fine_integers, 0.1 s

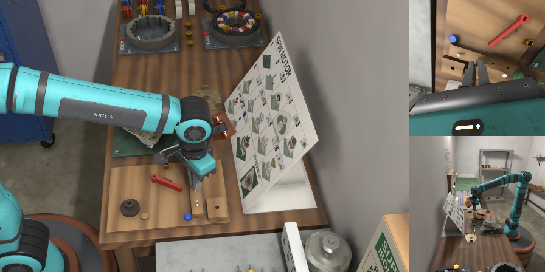R 531 -179 866, 0 0 -100, -17 99 0, 8. Camera 233 -841 1801, 30 62 -73, 89 -46 -1
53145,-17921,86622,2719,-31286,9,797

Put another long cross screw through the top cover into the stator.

53090,-16952,92236,3331,-31209,-7,0
